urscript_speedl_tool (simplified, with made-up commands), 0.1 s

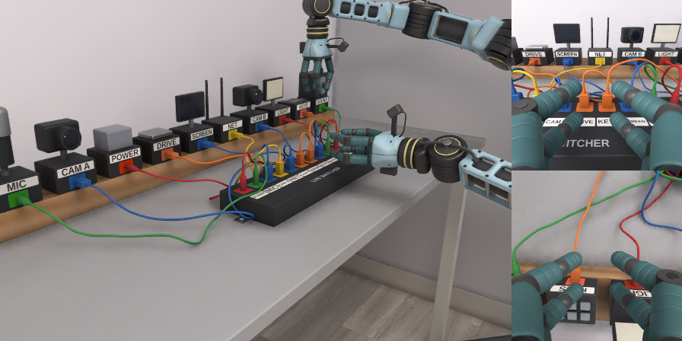R 175 211 1368, 5 100 2, -57 4 -82, 27, tips 18 -21 131, 19 21 131, -19 22 131, -19 -22 131. L 182 269 979, -79 3 62, 62 1 79, 27, tips 19 21 131, 19 -22 131, -19 -22 131, -19 22 131. Base. Camera 369, 0 32 95, 100 0 0

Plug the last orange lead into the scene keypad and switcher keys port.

right: speedl(in_tool([0.083, 0.094, -0.075, 0.00, 0.00, 0.00]), a=5)
right: rq_move(194)
right: set_thumb([0.000, 0.000, 0.000])
right: set_index([0.000, 0.000, 0.000])
right: set_middle([0.000, 0.000, 0.000])
right: set_ring([0.000, 0.000, 0.000])
left: speedl(in_tool([0.023, -0.045, -0.089, 0.00, -0.15, -0.04]), a=5)
left: rq_move(194)
left: set_thumb([0.000, 0.000, 0.000])
left: set_index([0.000, 0.000, 0.000])
left: set_middle([0.000, 0.000, 0.000])
left: set_ring([0.000, 0.000, 0.000])
set_base([0.000, 0.000, 0.00])
